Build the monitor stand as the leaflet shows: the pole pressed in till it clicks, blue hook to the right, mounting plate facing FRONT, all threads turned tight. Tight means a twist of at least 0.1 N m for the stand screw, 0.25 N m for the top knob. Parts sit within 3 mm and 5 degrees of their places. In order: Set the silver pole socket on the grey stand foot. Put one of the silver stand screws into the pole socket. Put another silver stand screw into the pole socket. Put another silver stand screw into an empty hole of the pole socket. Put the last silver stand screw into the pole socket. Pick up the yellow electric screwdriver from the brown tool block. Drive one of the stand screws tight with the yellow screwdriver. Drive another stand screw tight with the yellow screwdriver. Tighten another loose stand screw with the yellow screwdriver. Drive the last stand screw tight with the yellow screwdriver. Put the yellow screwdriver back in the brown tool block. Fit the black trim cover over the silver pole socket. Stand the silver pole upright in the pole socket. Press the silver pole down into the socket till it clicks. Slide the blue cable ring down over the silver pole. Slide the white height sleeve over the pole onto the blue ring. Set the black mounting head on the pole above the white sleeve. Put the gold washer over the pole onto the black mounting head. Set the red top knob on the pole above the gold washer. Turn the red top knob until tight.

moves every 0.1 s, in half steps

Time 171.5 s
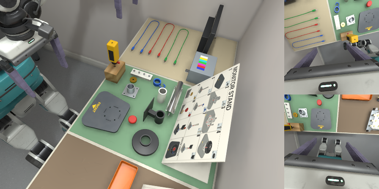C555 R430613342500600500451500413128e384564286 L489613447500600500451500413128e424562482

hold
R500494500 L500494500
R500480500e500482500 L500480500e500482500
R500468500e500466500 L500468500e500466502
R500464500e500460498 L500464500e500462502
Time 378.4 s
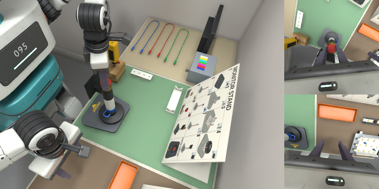C555 R452650286500600500459500409062e397571235 L471631353500600500505500400038e475551427

L500500500500606500500e518528503
L500500500500606500500
L500500500500604500500
L500500500500604500500e514524500
L500500500500606500500
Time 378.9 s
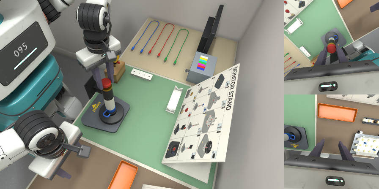C555 R452650286500600500459500409062e397571235 L471631353500600500419500442038e480559428

L500500500500606500500
L500500500500606500500e510522500
L500500500500606500500
L500500500500604500500
L500500500500604500500e510522502
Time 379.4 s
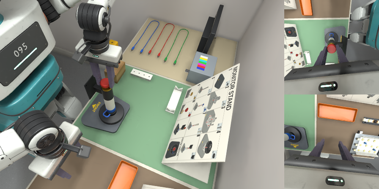C555 R452650286500600500459500409062e397571235 L471631353500600500407500536038e483566427

L500500500500606500500
L500500500500606500500e509520497
L500500500500604500500
L500500500500604500500
L500500500500606500500e506520499
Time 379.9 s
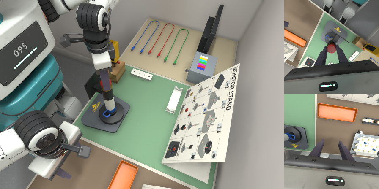C555 R452650286500600500459500409062e397571235 L471631353500600500480500598038e485572427

L500500500500606500500
L500500500500606500500
L500500500500606500500e505516497
L500500500500606500500
L500500500500598500500
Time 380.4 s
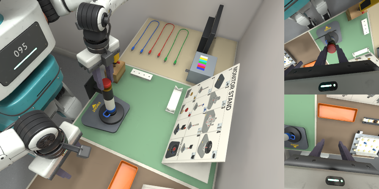C555 R452650286500600500459500409062e397571235 L471632353500600500571500570038e487577426

L500500500500560500500
L500500500500522500500
hold
hold
L500500500500514500500
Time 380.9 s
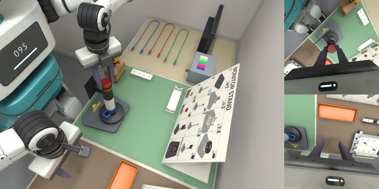C555 R452650286500600500459500409062e397571235 L471632353500600500583500556038e487579425

L500500500500522500500
L500500500500516500500e500498502
L500500500500508500500
hold
hold
L500500500500502500500
L500500500500500500519
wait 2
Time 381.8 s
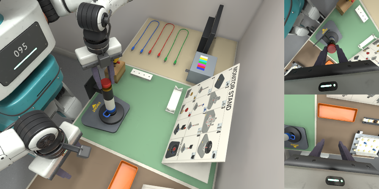C555 R452650286500600500459500409062e397571235 L471632353500600500587500550038e487579425

hold
hold
hold
L500498500
L500488500
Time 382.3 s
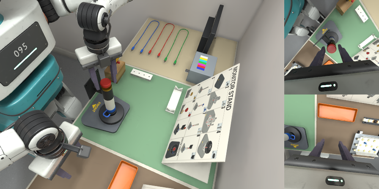C555 R452650286500600500459500409062e397571235 L471631353500600500587500550057e487579425

L500472500500498500500
L502450502500494500500e491466503
L504434511500486500500e482442513
L513430534500476500500e476442535
L521434558500470500500e470448560
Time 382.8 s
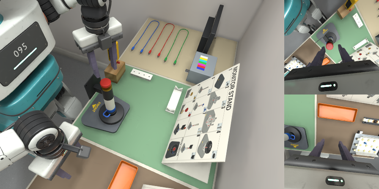C555 R451650286500600500459500409062e397571235 L473616358500600500579500561057e484568429

L528446577500466500500e468466576
L530460588500464500500e464478583
L534474593502464500500e462488585
L534484591502466500500e468504576
L528506577502468500500e475520565
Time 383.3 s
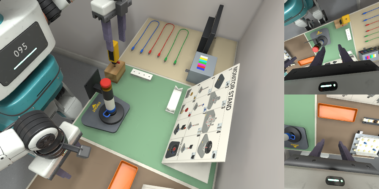C555 R451650286500600500459500409062e397571235 L482608382500600500555500584057e474564451

L521526558500474500500e482526552
L513532532500482500500
L506528513502488500500
L502518502502494500500
L500506500
